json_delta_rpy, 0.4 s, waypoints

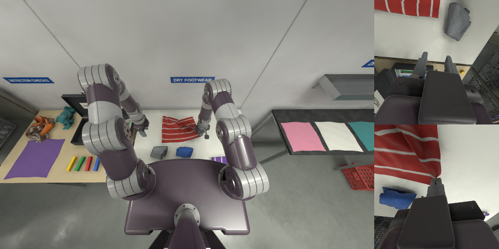R 417 -101 927, 1 0 -100, 41 -91 0, 3. L 377 279 1041, -10 0 -100, -100 0 10, 45. Base. Head 0 60. Camera 11 4 1776, 50 0 -87, 0 -100 0

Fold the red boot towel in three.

{"right": {"position": {"x": -0.1, "y": 0.4, "z": 0.0}, "rotation": {"roll": 0.0, "pitch": 0.0, "yaw": 0.1}, "grip": 0.02}, "left": {"position": {"x": 0.0, "y": 0.6, "z": -0.2}}, "base": {"forward": -18.9, "left": -109.4, "turn_left": -0.1}}
